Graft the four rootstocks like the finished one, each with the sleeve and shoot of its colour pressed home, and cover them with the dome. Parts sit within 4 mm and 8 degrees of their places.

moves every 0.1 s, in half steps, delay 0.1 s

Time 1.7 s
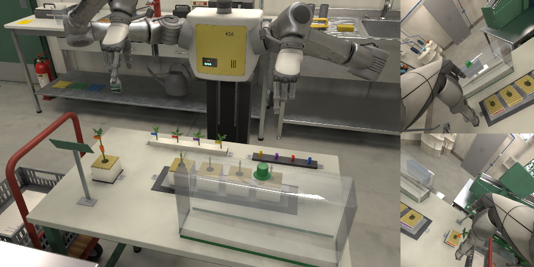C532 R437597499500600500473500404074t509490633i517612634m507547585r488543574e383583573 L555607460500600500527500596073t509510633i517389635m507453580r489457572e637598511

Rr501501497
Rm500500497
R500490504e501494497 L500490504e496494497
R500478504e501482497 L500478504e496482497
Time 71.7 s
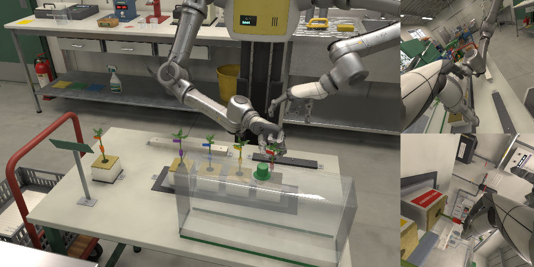C532 R554653456490527404599498489000t518543623i520557624m507549567r489547560e471628565 L573634488480597513598521495104t509510633i526388635m507387635r489456571e683563513

Rt501510495 L541490470492490497500e532566544
Rt501510495 L549490468493486495500e531560547
Rt501510495 L555492467492484493500e526554545
Rt501510495 L561492470491484491500e527546547
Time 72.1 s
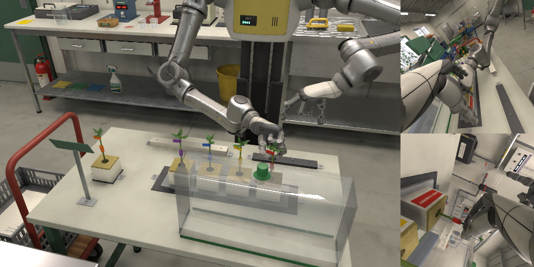C532 R554653456490527404599498489000t518543623i520557624m507549567r489547560e471628565 L584633481482598506598518503104t509510633i526388635m507387635r489456571e690575523

Rt501510495 L560492473493484490500e522540543
Rt501510495 L558494477494486492500e519530537
Rt501510495 L552494482494488492500e513522529
Rt501510496 L543496487496490493500e510518524
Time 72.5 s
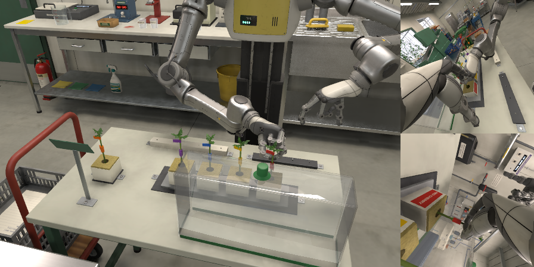C532 R554653456490526404599498489000t518543623i520557624m507549567r489547560e471629565 L596632475487599500598513512104t509510633i526388635m507387635r489456571e695581532

Rt501510496 L531496491497492495500e507514517
Rt501510495 L518498495498494496500e502510508
L507496501
hold
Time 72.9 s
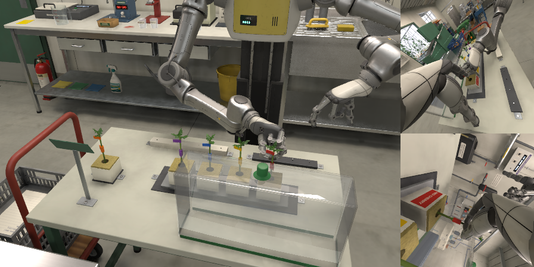C532 R554653456490526404599498489000t518543623i520557624m507549567r489547560e471629565 L601632474489599498598511517104t509510633i526388635m507387635r489456571e697583535

hold
hold
Rt500505498i500497499 L492486497500494500500t501495501i500506501m500504500
Rt500501500i500499500 L486470490500488500500t501491501i500510501m500507500
Rt500499500i500501500 L473452478501478497500t502489500i500511500m500510500
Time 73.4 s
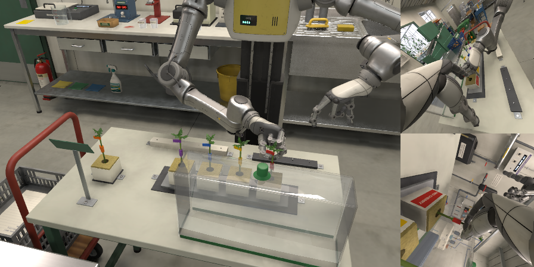C532 R554653456490526404599498489000t518543623i520557624m507549567r489547560e471629565 L600630473489599498598511519100t509507634i526392635m507390635r489456571e696582534

L460440467503468496500t502490500i500510500m500510500
Rt500499500i500502500 L448438457501462497500t502490500i500510500m500510500
R497498504t500499500i500502500 L441446452502460499500t502490500i500510500m500510500
R498498514t499495500i499505500 L436460446502460499500t502489500i500510500m500511500
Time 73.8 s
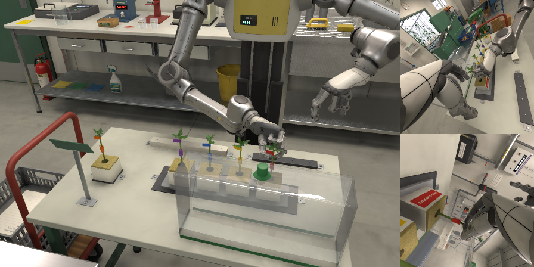C532 R554653456490526404599498489000t518542623i520558624m507549567r489547560e471628565 L592619465492600498591508541073t511494634i526406635m507403635r489456571e689583525

R501498531t499492500i499508500m500499505r500498505 L433472440501460497500t501496500i500505500m500506500
R504494555t499492500i499509500m500498508r500497507 L426484437501460497500t501496500i500503500m500505500
R502488578i499506500m500499509r500498508 L423492434501460497500t500499500m500501500
R487484597497500499500m500500506r500499506 L422496432501460497500t500494500i500504500m500503500r500500498
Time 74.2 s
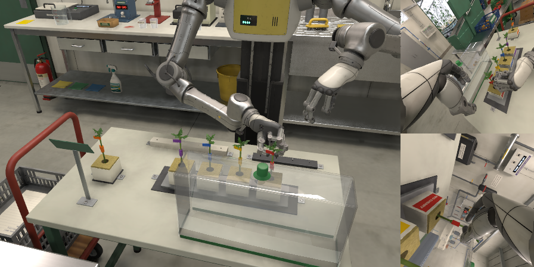C532 R554652464490527404599498489007t517534623i519567624m507547574r489544566e467629569 L579614452494600498576506565057t513486634i526413635m507412635r489456571e672589511

R468484607495500498500m500500505 L422498432500460496500t500499500i500501500r500501500
R446484605493500499500m500500502r500499502e436508585 L421498431500460496500t500497500i500502500
R431486601493500499500m500500502e433502596 L419500432501460497500t500501500i500499500r500500501
R424488596493500499500r500500501e437498608 L421500431499460498500
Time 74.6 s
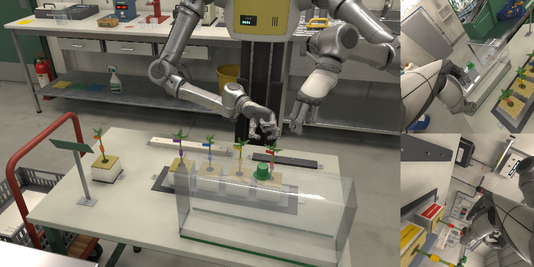C532 R547649484490524403599498489009t517532623i518569624m507547579r489543570e454630586 L563614437497600499555503584052t513483634i526416635m507414635r489457571e649591500

R423488594490500498500e443498620 L423500430498460496500
R423486594490500498500e452494629 L423500430500460496500
R424488596490500498500e461492638 L424502432501460497500
R425488593491500500500 L432506439501462497500
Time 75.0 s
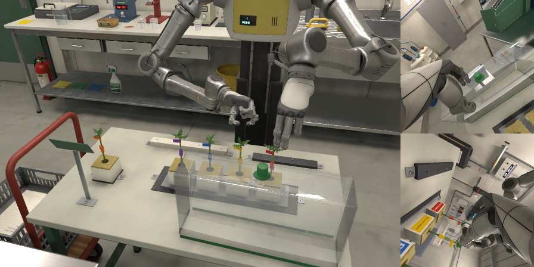C532 R531647504490519402599496489009t517532623i518569624m507547580r489543571e443628611 L547614422499600500529500596053t513484634i526415635m507414635r489457571e624587494

R429490589491500500500 L444512448499466498500
R446492569 L462522466499478498500
R465496545496500500500 L481528481497492499500
R484496522 L497524490
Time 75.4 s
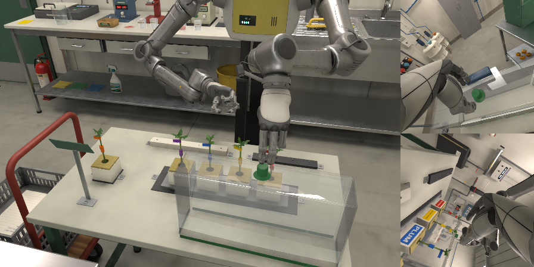C532 R518645520491514401599494490010t517532623i518569624m507547580r489543571e435621628 L536617413500600501509499600053t513484634i526415635m507414635r489457571e607584493

hold
hold
hold
hold
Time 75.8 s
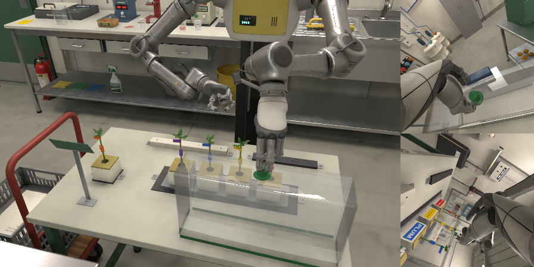C532 R517645521491514401599494490010t517532623i518569624m507547580r489543571e434619628 L536619412500600500510500600053t513484634i526415635m507414635r489457571e607585493

hold
hold
hold
hold
hold
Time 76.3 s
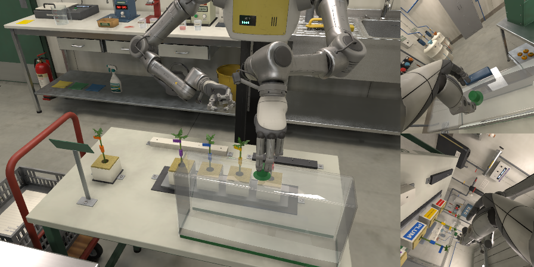C532 R517645521491513401599494490010t517532623i518569624m507547580r489543571e434619628 L536619412500600500510500600053t513484634i526415635m507414635r489457571e607585493

R504500500 L506498503
L508498503
hold
hold
R504498503
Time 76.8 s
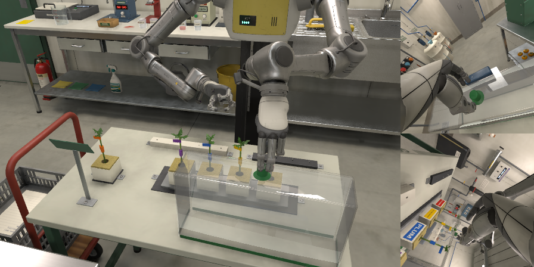C532 R517645521491513401599494490010t517532623i518569624m507547580r489543571e434619628 L537619412500600500510500600053t513484634i526415635m507414635r489457571e608585493

hold
L504502503t500497500i500503500m500503500
R503498501 L504510503t501495500i500505500m500505500
L505520502i500505500m500505500
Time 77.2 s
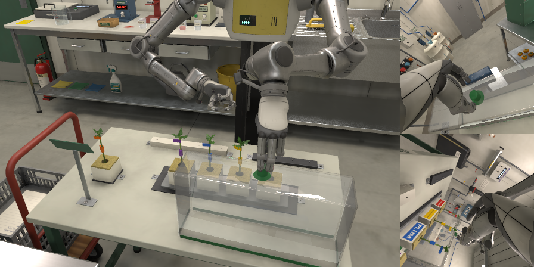C532 R517645521491513401599494490010t517532623i518569624m507547580r489543571e434620628 L537620412500600500510500600050t513483634i526416635m507416635r489457571e608586493

L503528501t501496500i500505500m500505500
L504530500t501496500i500505500m500505500
L504526503i500505500m500505500
L504518503t501497500i500505500m500505500
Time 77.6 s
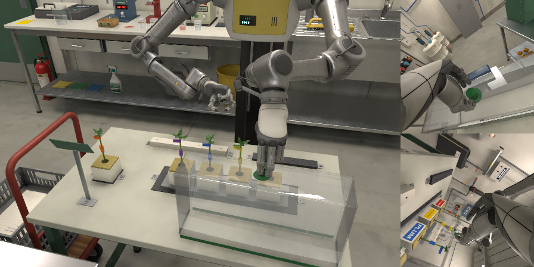C532 R517645521491513401599494490010t517532623i518569624m507547580r489543571e434620628 L537625412500600500510500600038t514477634i526423635m507422635r489457571e608588494

L504510503t501497500i500505500m500505500
Lt501496500i500505500m500505500
Li500505500m500505500
Lt501496500i500505500m500505500
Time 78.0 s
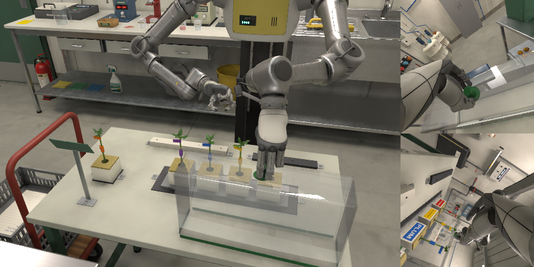C532 R517645521491513401599494490010t517532623i518569624m507547580r489543571e434620628 L537628412500600500510500600028t515473634i526429635m507429635r489457571e608589495

Lt501496500i500505500m500505500
Li500501500m500505500
Lt500501500m500505500
Lt500496499i499504499m500502499
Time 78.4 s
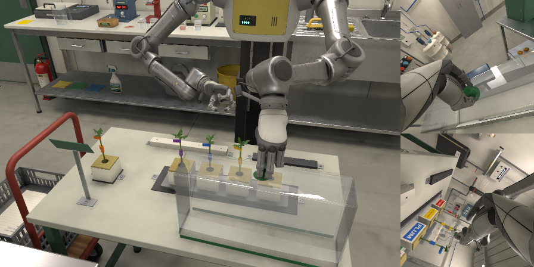C532 R517645521491513401599494490010t517532623i518569624m507547580r489543571e434620628 L537627412500600500510500600023t515472634i526432636m507434636r489457571e608589495

L502500504t501485496i499510497m500505497r500500497
Lt502479495i498511497m499507496
Lt502481495r500500497
Lt502481494i498512496m499508496r500500497
Lt501481494m500509496r500500497
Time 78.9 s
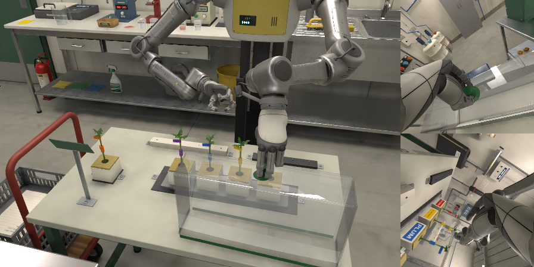C532 R517645521491513401599494490010t517532623i518569624m507547580r489543571e434620628 L537628412500600500510500600019t515469634i526433636m506435635r489456568e608589495

L503498501t501480494i498513496r500500497
L503492501t501479494r500499497
L503484501t502479494r500499497
L503456501t502477492i498514495m499509496r500499497
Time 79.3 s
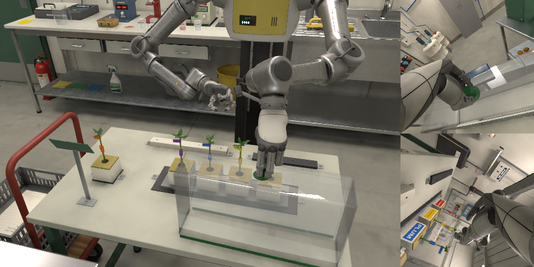C532 R517645521491514401599494490010t517532623i518569624m507547580r489543571e434620628 L537627412500600500510500600019t515469634i526433636m507435635r489456564e608589495

L502426504t502475491i497515494m499511495
L502398504t502474491r500499498e495448482
L502386504t502474491i497516494e493440481
L502382504t502474491r500498499e488436481
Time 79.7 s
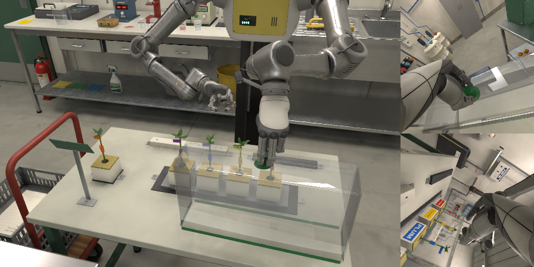C532 R517645521491513401599494490010t517532623i518569624m507547580r489543571e434619628 L537613412500600500510500600018t515469634i526433636m506435635r489455561e608581492

L502386504t502474491e487436484
L500384509t502474491
L496384518t502474491
L491384534t502474491
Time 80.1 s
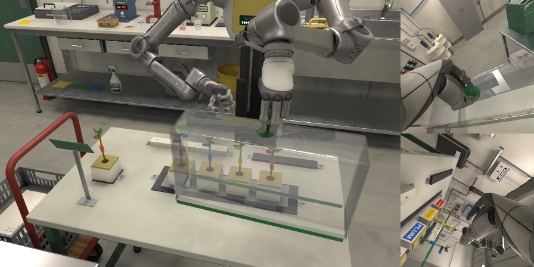C532 R517645521491514401599494490010t517532623i518569624m507547580r489543571e434620628 L537590413500600500510500600018t515469634i526433636m506436634r489453560e607569489

L486390548t501474491
L479410563502498499500t501474491
L475434574t501474491
L472464585t501474491e488494502
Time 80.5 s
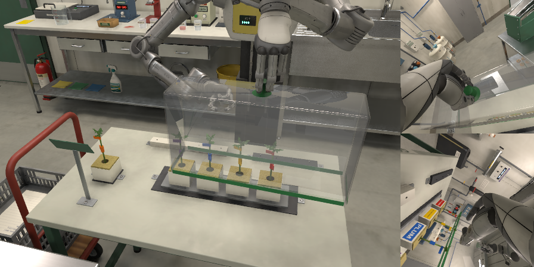C532 R517645521491513401599494490010t517532623i518569624m507547580r489543571e434620628 L533570423500600500509500600018t515469634i526433636m506436634r489453560e603561488

L468484591t501474491
L469496595500498500500t501474491e490506503
L467496596t501474491m500510496e497486499
L470496594502498499500t501474491e503466496
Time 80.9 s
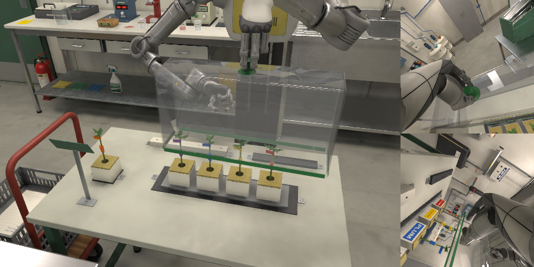C532 R517645521491513401599494490010t517532623i518569624m507547580r489543571e434619628 L526567441500600499508501600018t515469634i526433636m506436634r489453560e603561488

L472498589t501474491e503458496
L475498581t501474491e501454497
L478500570t501474491e501452497
L483502554t501474491e502456499
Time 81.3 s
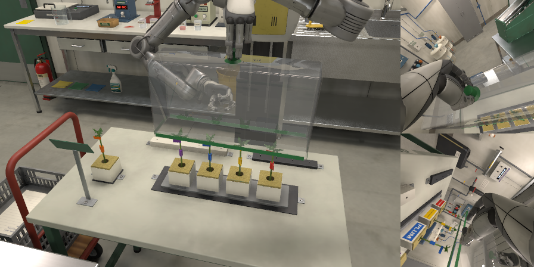C532 R517645521491513401599494490010t517532623i518569624m507547580r489543571e434619628 L520567458501600499507501600018t515469634i526433636m506436635r489453560e603553488

L488512542t501474491e502470499
L495534525t501474491e509478500
L500560513t501474491e521480498
L505586504t501474491e528488497
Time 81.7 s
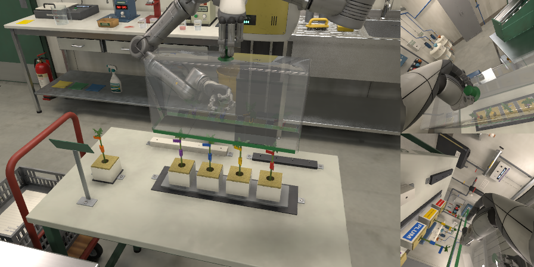C532 R517645521491513401599494490010t517532623i518569624m507547580r489543571e434620628 L517573465501600500507500600018t515469634i526433636m506436635r489453560e606547487

L505598502501498502500t500474491e517514498
L504604503t500474491e508544498
L504606503t500474491m500509496e504562500
L504606503t500474491e501564502
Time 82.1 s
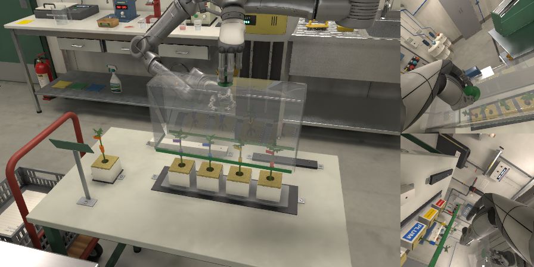C532 R517645521491514401599494490010t517532623i518569624m507547580r489543571e434620628 L517594465500600500507500600018t515469634i526433636m506436635r489453560e609554487

L504606503t500474491e502560504
L505598504t500474491
L505586504t500474491
L504560503t500474491
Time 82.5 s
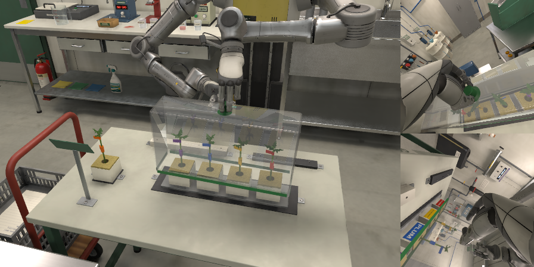C532 R517645521491514401599494490010t517532623i518569624m507547580r489543571e434620628 L517615465500600500507500600018t515469634i526433636m506436635r489453560e609566488

L503534501t500474491
L504512503t500474491
Lt500474491
Lt500474491
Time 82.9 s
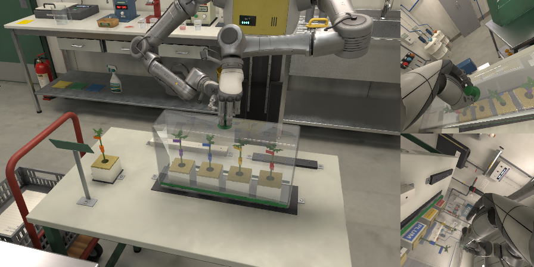C532 R517645521491514401599494490010t517532623i518569624m507547580r489543571e434620628 L517623465500600500507500600018t515469634i526433636m506436635r489453560e609569489

L503494501t500474491
Lt500474491
Lt500474491
Lt500474491
